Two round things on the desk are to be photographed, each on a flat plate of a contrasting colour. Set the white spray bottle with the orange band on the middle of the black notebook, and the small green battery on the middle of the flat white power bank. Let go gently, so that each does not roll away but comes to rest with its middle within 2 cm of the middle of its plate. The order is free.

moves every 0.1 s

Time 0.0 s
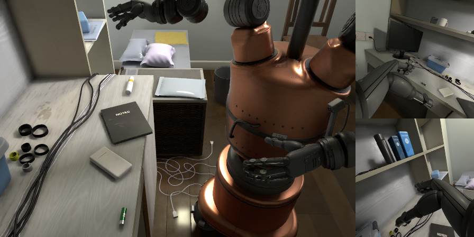C539 R457563437412534467462493592081t513490603i518589604m503590605r489590602e519494476 L544600348426537557562504578081t513510603i518411604m503411605r489410602e617519365

hold
Rm500499500
Ri498500500m500484499r500491501
Ri496500500m500463488r500464495
Ri496500500m501452468r502446473
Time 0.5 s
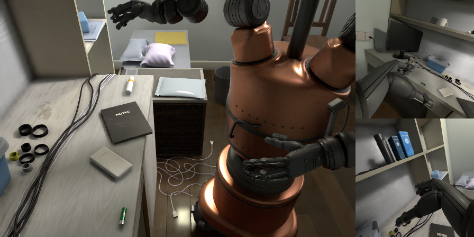C539 R457563437412534467462493592079t513490603i516589604m503573604r489578603e519494476 L544600348426537557562504578081t513510603i518411604m503411605r489410602e617519365

Ri497500500m502463463r502455456
Rm502482471r502478459
Rm501495487r501496477
Rm500498494
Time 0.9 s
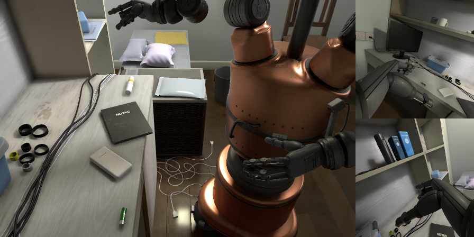C539 R457563437412534467462493592061t513489603i513589604m505537567r491534558e519494476 L544600348426537557562504578081t513510603i518411604m503411605r489410602e617519365

Rt500501500i500499500m500500496r500500497
R498502501t500511501i500489501
R495507503t500512501i500487501
R490515507t500515501i500485501
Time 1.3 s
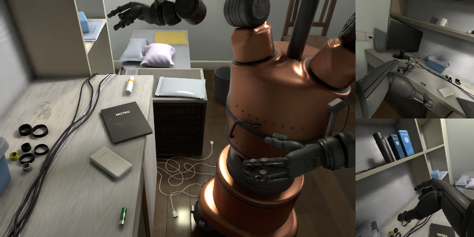C539 R456565438412534467462493592048t513498604i513580605m505537563r491534556e518495475 L544600348426537557562504578081t513510603i518411604m503411605r489410602e617519365

R485522511t500513500i500487500
R482529517501499500500t500511500i500494500
R480535523502497500500t500506500i500495500
R480538527504492499500t500503500i500496500
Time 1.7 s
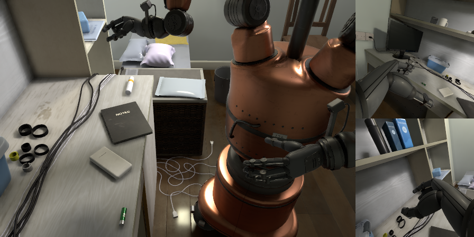C539 R449577445413534465460492591030t513511605i513569605m505537563r491534556e509500473 L544600348426537557562504578081t513510603i518411604m503411605r489410602e617519365

R482538529507487497500t500510499i500488499m500500498r500500498
R485537532509485497500t500503500i500496500m500500499r500500499
R487536533510484497500t500499500i500502500m500499500r500500501
R489535533510484497500m500500501r500500501
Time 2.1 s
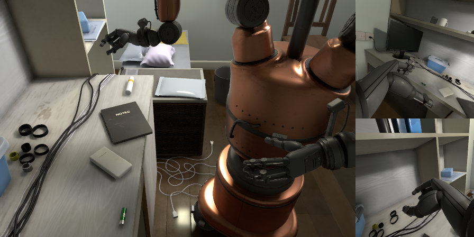C539 R442596460425545452439482578024t513514604i513564605m505536562r491534555e500508477 L544600348426537557562504578081t513510603i518411604m503411605r489410602e617519365

R491534534510484497500t500497500
R493534536509483497500i499502500
R494533537509483497500
R496533537509484497500
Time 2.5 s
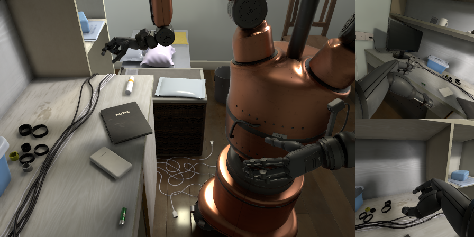C539 R439609474438554443424476560027t513512604i513567605m505537562r491534555e492517486 L544600348426537557562504578081t513510603i518411604m503411605r489410602e617519365

R498532536510484497500
R500532537510484497500
R502532537510484497500
R503532537509484497500
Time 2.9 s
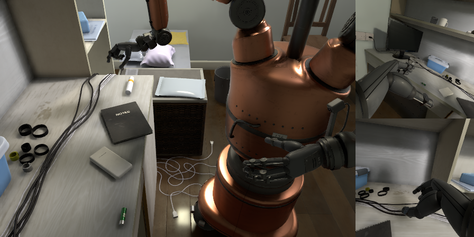C539 R441626492458567439410473533027t513512604i512567605m505537562r491534555e486529494 L544600348426537557562504578081t513510603i518411604m503411605r489410602e617519365

R504531537509484497500
R505531537510484497500
R506531535510485497500
R507529531508487498500
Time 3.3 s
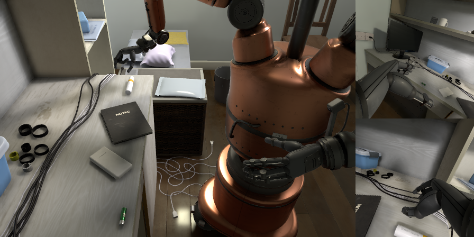C539 R444640508476577441403475507027t513512604i512567605m505537562r491534555e483543502 L544600348426537557562504578081t513510603i518411604m503411605r489410602e617519365

R507527526505491499500
R506524520503495499500
R505521515
R503516509
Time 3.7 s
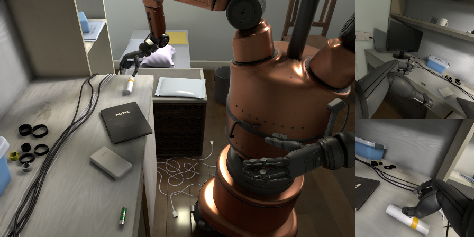C539 R447650516481579442403476500027t513512604i512567605m505537562r491534555e483555508 L544600348426537557562504578081t513510603i518411604m503411605r489410602e617519365

R502511504
R501506501
R500502500
hold
hold
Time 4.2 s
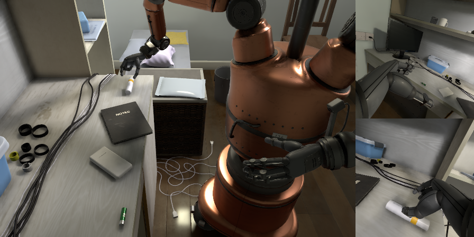C539 R447653517480579442403476500027t513512604i512567605m505537562r491534555e483558509 L544600348426537557562504578081t513510603i518411604m503411605r489410602e617519365

R500500500t500502500i500499500
R500502500t500506500i501494500m500500499r500500499
R501504500t500501500i500499500m500499500r501500500
R501505500m500499500r500500501
R500505499i500502500m500500501r500500501
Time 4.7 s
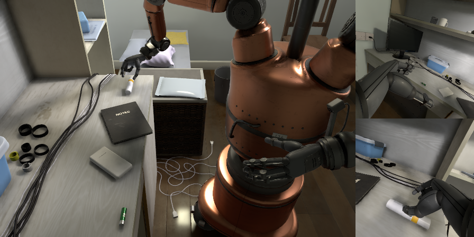C539 R447654517481579442403476500023t513515604i513565605m505536562r492534555e483559509 L544600348426537557562504578081t513510603i518411604m503411605r489410602e617519365

R500505499
R501505500500499500500
R501505500
R500504500
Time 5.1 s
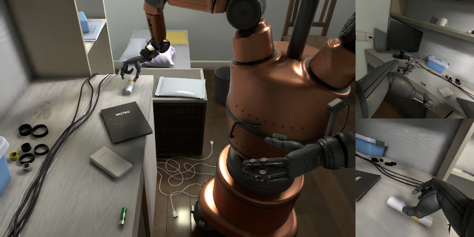C539 R447657516481579442403476499025t513514604i513565605m505536563r492534556e483562510 L544600348426537557562504578081t513510603i518411604m503411605r489410602e617519365

R500504500
R500505500
R500505500
R500505500
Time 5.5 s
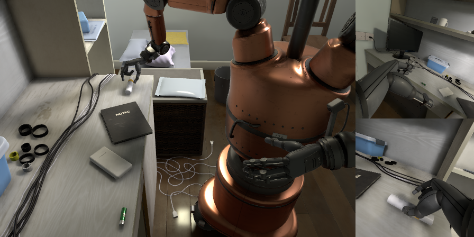C539 R447658516481579442403476499025t513514604i513565605m505536563r492534556e483563510 L544600348426537557562504578081t513510603i518411604m503411605r489410602e617519365

R500505499
R501504499
R501504500
R500505500
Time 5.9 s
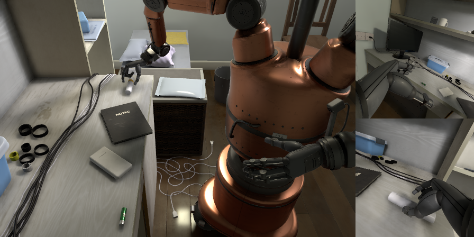C539 R447661516481579442403476499025t513514604i513565605m505536563r492534556e483565510 L544600348426537557562504578081t513510603i518411604m503411605r489410602e617519365

R500505500
R500505500
R500505501
R500505501
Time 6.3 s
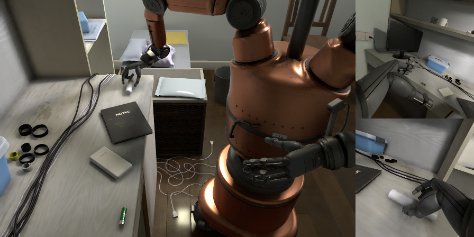C539 R447663516481579442403476499025t513514604i513565605m505536563r492534556e483568510 L544600348426537557562504578081t513510603i518411604m503411605r489410602e617519365

R501505500
R501505500
R500499500
hold
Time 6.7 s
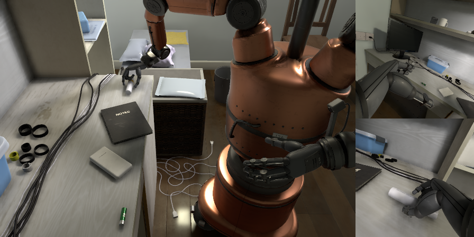C539 R447664516481579442403476499025t513514604i513565605m505536563r492534555e483568511 L544600348426537557562504578081t513510603i518411604m503411605r489410602e617519365

hold
hold
hold
hold
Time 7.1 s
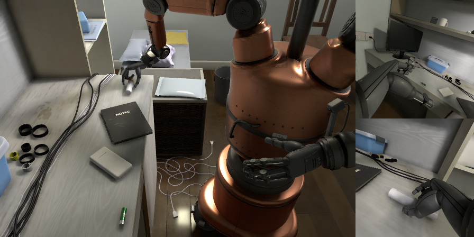C539 R447664516481579442403476499025t513514604i513565605m505536563r492534556e483568511 L544600348426537557562504578081t513510603i518411604m503411605r489410602e617519365

Rt500505500i500495500
hold
Rt500505500i500495500
Rt500504500i500495500
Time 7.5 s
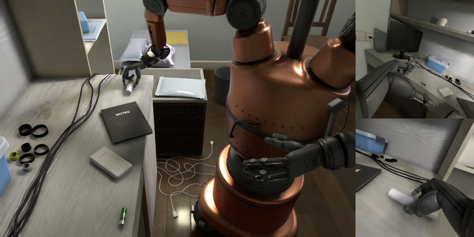C539 R447664516481579442403476499018t513518604i513561605m505536563r492534556e483568511 L544600348426537557562504578081t513510603i518411604m503411605r489410602e617519365

Rt500504500i500495500
Rt500504500i500495500
Rt500504500i500495500
Rt500505500i500495500
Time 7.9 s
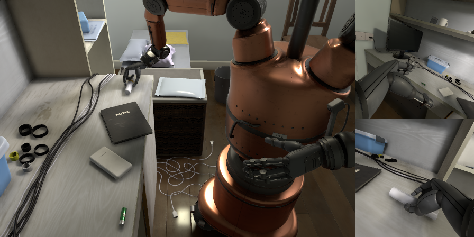C539 R447664516481579442403476499013t513521605i513557605m505536563r492534556e483568511 L544600348426537557562504578081t513510603i518411604m503411605r489410602e617519365

Rt500503499i500497499m500500499
Rt500507498i501493498m500500498r500500498
Rt501511497i502488496m500500497
Rt501512497r500500497
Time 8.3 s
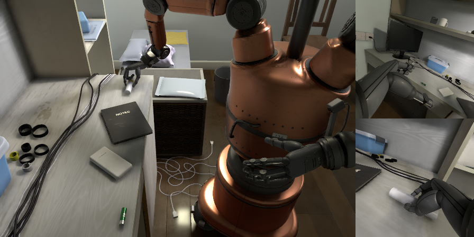C539 R447664516481579442403476499011t513522604i513555605m505537561r492534554e483568511 L544600348426537557562504578081t513510603i518411604m503411605r489410602e617519365

Rt501512497i502488497m500500497
Rm500500497r500500498
Rr500500498
Rm500500497r500500498
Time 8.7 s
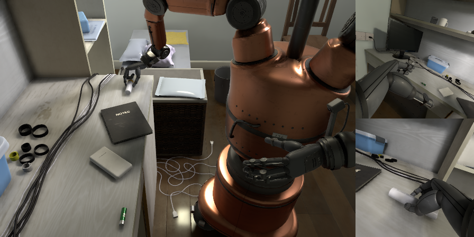C539 R447664516481579442403476499011t513522604i514554605m505537558r492534552e483568511 L544600348426537557562504578081t513510603i518411604m503411605r489410602e617519365

hold
Rm500500497r500500498
R500496500
R501491499
R501483495500501500500m500501498r500501498
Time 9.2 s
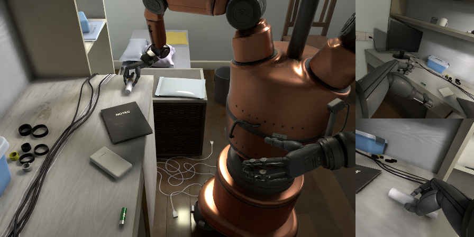C539 R447662516481579442403476499011t513522604i514554605m505537554r492534550e483567510 L544600348426537557562504578081t513510603i518411604m503411605r489410602e617519365

R501477490500503500500
R502475479500507500500
R503476467500511500500
R504481456500514500500r500501499
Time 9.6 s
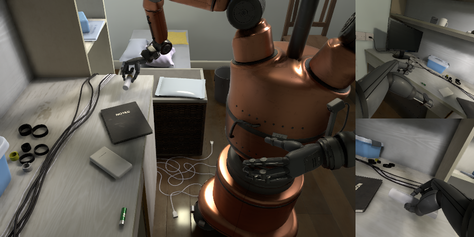C539 R448652507475579445403476509011t513522604i514554605m505538553r492535548e482553505 L544600348426537557562504578081t513510603i518411604m503411605r489410602e617519365

R505488449500515500500
R505494446500515500500
R505497446500515500500
R505500446500515500500
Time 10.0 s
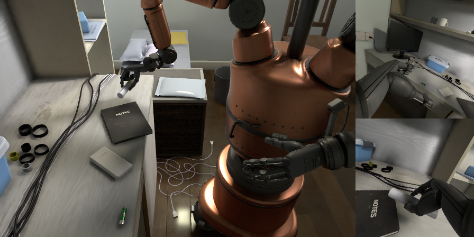C539 R449649485463579452408475531011t513522604i514554605m505538553r492536547e479546493 L544600348426537557562504578081t513510603i518411604m503411605r489410602e617519365

R505502448500515500500e492504462
R505504453500514500500
R504506458500513499500
R504508465500511499500
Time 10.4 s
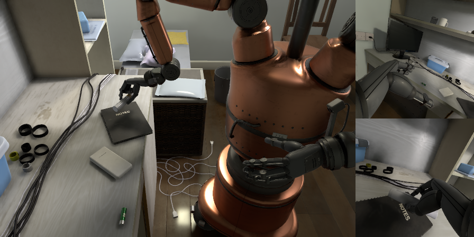C539 R450651464454579461416476549011t513522604i514554605m505538553r492536547e476549477 L544600348426537557562504578081t513510603i518411604m503411605r489410602e617519365

R503509471500508500500
R502512478
R500512485
R500510493t503512497i501489496
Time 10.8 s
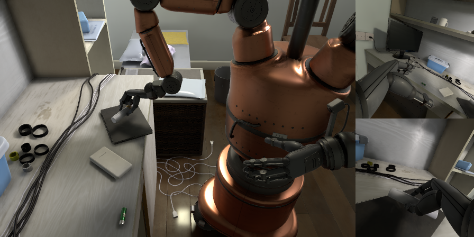C539 R451655454451580464420476555011t513522604i514554605m505538553r492536547e475555470 L544600348426537557562504578081t513510603i518411604m503411605r489410602e617519365

R500507498
R500504500
hold
hold
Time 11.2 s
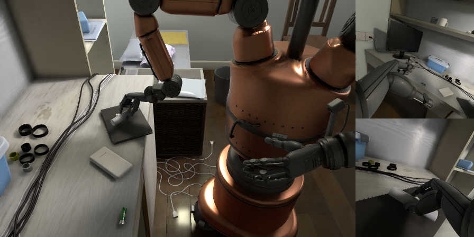C539 R451658453451579464420476555011t514522604i513554605m505538553r492536547e475557469 L544600348426537557562504578081t513510603i518411604m503411605r489410602e617519365

hold
Rt500513497
R500501500
R500503500
R500504500
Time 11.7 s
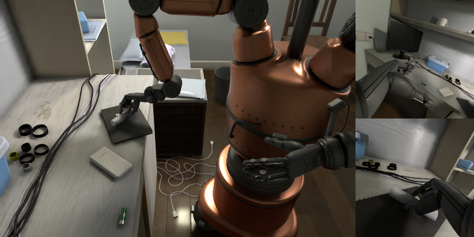C539 R451658453451579464420476555011t514522605i513554605m505538553r492536547e475558469 L544600348426537557562504578081t513510603i518411604m503411605r489410602e617519365

R500504500
R501504500
R501505500
R500505500
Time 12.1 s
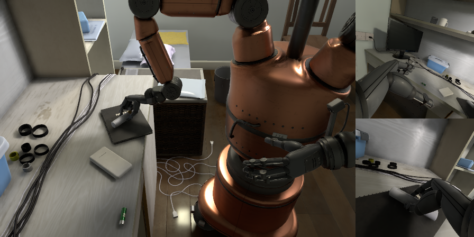C539 R451661453451579464420476555011t514522605i513554605m505538553r492536547e475560468 L544600348426537557562504578081t513510603i518411604m503411605r489410602e617519365

R499505501
R500499500
hold
R500500500
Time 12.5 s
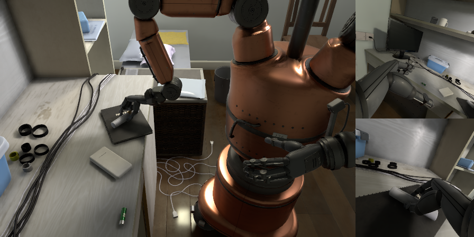C539 R451661453451579464420476555011t514523604i513555605m505538553r492536547e475560468 L544600348426537557562504578081t513510603i518411604m503411605r489410602e617519365

hold
hold
hold
Rt500509498i501491498
Rt500503499i500497499
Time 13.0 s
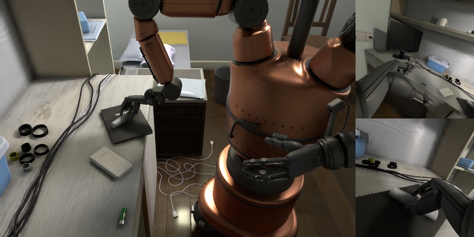C539 R451661453451579464420476555011t514523605i513555605m505538553r492536547e475560468 L544600348426537557562504578081t513510603i518411604m503411605r489410602e617519365

Rt500499500i500501500
Rt500497500i500503500
Rt500495500i500505500
Rt499492500i500508500m500499504r500499504
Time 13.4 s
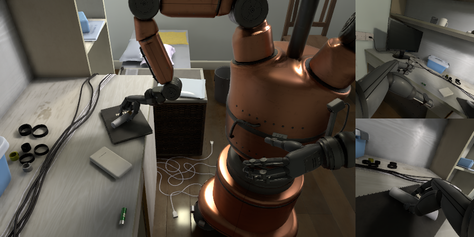C539 R451661453451579464420476555015t514520605i513558605m505538553r492536547e475560468 L544600348426537557562504578081t513510603i518411604m503411605r489410602e617519365

Rt499494500i500506500m500498506
Rm500499507r500499504
Rt500499500m500500505r500499505
Rm500501504
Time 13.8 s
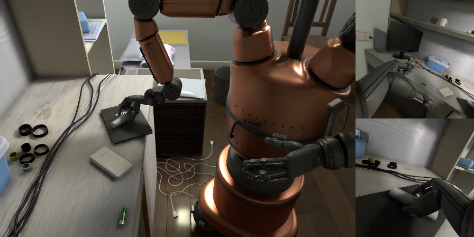C539 R451661453451579464420476555023t513514605i513564605m505536560r492534552e475560468 L544600348426537557562504578081t513510603i518411604m503411605r489410602e617519365

hold
Rr500500502
hold
hold
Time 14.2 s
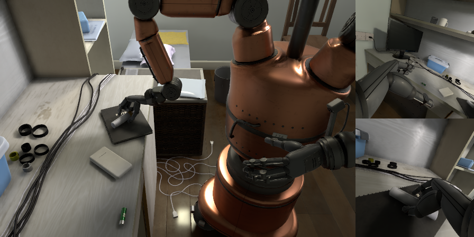C539 R451661453451579464420476555024t513514605i513564605m505537562r492534555e475560468 L544600348426537557562504578081t513510603i518411604m503411605r489410602e617519365

R500494500t500498500i500503500
R501487498
R502478493
R503471486
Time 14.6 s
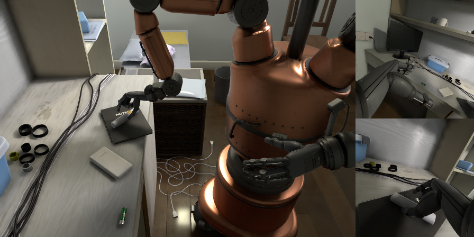C539 R451654451451579464420476555027t513512605i513567605m505537562r492534556e476555468 L544600348426537557562504578081t513510603i518411604m503411605r489410602e617519365

R505471473499497499500
R507476460497493499500
R508483452495490498500
R509491449494489498500
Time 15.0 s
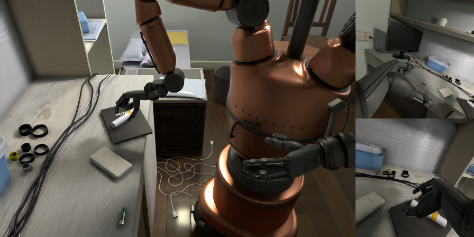C539 R454645433458578455414481547027t513512605i513567605m505537562r492534556e478545463 L544600348426537557562504578081t513510603i518411604m503411605r489410602e617519365

R509496448494489498500
R509500448494489498500
R509502448494489498500
R509505448494489498500
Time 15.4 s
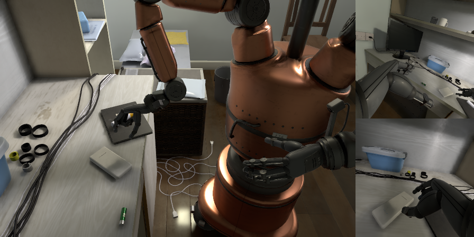C539 R458645409468575442407487534027t513512605i513567605m505537562r492534556e480546454 L544600348426537557562504578081t513510603i518411604m503411605r489410602e617519365

R509506448494489498500
R509507448494489497500e502514484
R509508448495488497500e502516485
R508510449495488498500
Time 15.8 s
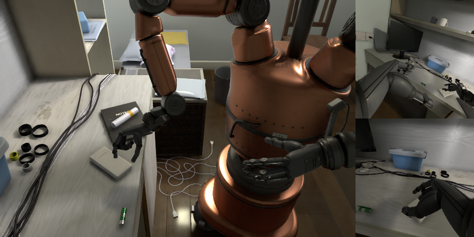C539 R462649386482571431402492518027t513512605i513567605m505537562r492534556e481552446 L544600348426537557562504578081t513510603i518411604m503411605r489410602e617519365

R508511450494489498500
R508512452494490498500
R507513458495492498500
R506513465496493499500
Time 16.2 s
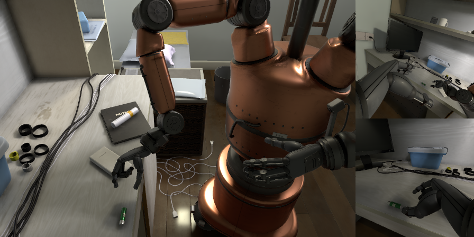C539 R465654368493566425400496506027t513512605i513567605m505537562r492534556e483561439 L544600348426537557562504578081t513510603i518411604m503411605r489410602e617519365

R504513473
R503513481
R501511489
R501508495
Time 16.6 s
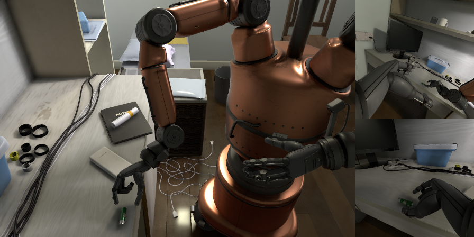C539 R467660358495564424400496502027t513512605i513567605m505537562r492534556e486568433 L544600348426537557562504578081t513510603i518411604m503411605r489410602e617519365

R500504498
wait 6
R500499501
hold
hold
hold
R500500499t500505500i500495500
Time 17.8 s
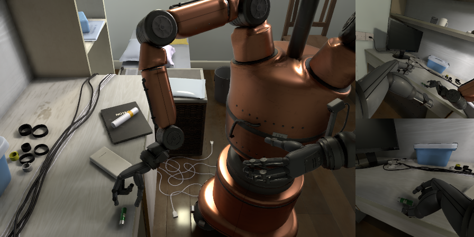C539 R467660358495564424400496503027t513512605i513567605m505537562r492534556e486569433 L544600348426537557562504578081t513510603i518411604m503411605r489410602e617519365

R498501498
R497502497500499499500
R497503496t500504500i500497500
R497503496t500508499i500493499m500500498r500500498
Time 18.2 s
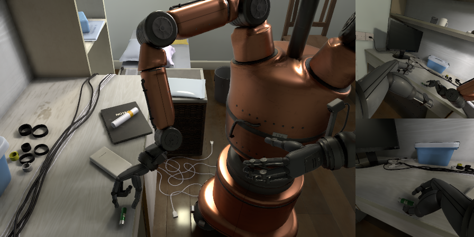C539 R466661357497564424400497502020t513517605i513562605m505537562r492534556e486570433 L544600348426537557562504578081t513510603i518411604m503411605r489410602e617519365

R498502497t500502500i500498500m500499500r500500499
R498502497t500499500i500501500m500500501r500499500
R497503497500499500500r500500501
R498504497
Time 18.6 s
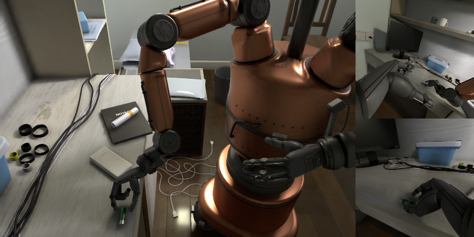C539 R465662356497564424400497501016t513520604i513560605m505536562r492534555e487572432 L544600348426537557562504578081t513510603i518411604m503411605r489410602e617519365

R498504498
R498504498
R498505499
R499505499
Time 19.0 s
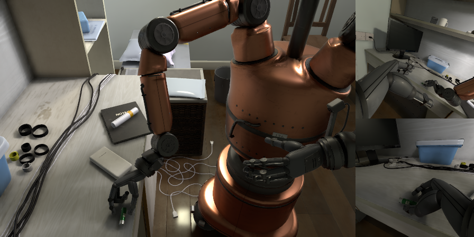C539 R464665354497564424400497501019t513518604i513561605m505537563r492534555e487574432 L544600348426537557562504578081t513510603i518411604m503411605r489410602e617519365

R500505500
R500505500
R500505500
R500505500
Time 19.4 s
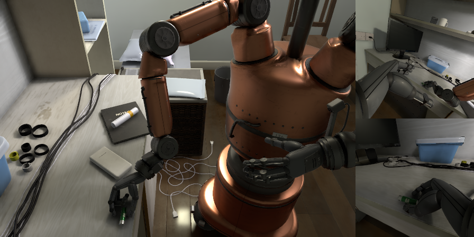C539 R463667354497564424400497501019t513518605i513561605m505537563r492534555e488576431 L544600348426537557562504578081t513510603i518411604m503411605r489410602e617519365

R500499500t499499500
Rt497499500
hold
hold
hold
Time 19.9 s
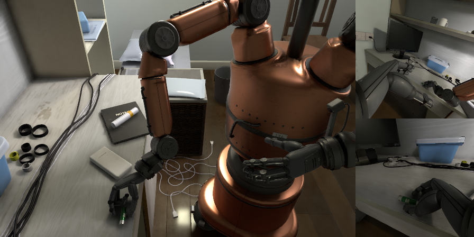C539 R463667354497564424400497501019t513518604i513561605m505537563r492534555e488576431 L544600348426537557562504578081t513510603i518411604m503411605r489410602e617519365

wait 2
R501499500t499505500i499496500
Ri500496500
R500499500t500505500i500496500
Rt500505500i500496500
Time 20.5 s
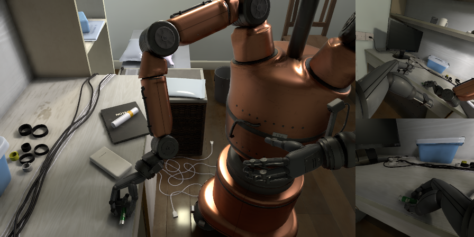C539 R464667354497564424400497501012t513522604i513558605m505537563r492534555e488576431 L544600348426537557562504578081t513510603i518411604m503411605r489410602e617519365

Rt500504500i500496500
Rt500504500i500496500
Rt500504500i500496500
Rt500504500i500496500
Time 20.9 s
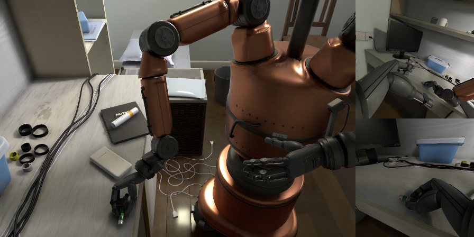C539 R463667354497564424400497501005t513527605i513553605m505537563r492534555e488576431 L544600348426537557562504578081t513510603i518411604m503411605r489410602e617519365

Rt500504500i500496500
Rt500501500
Rt500504499i500496499m500500499
Rt501509497i502492497m500500497r500500498
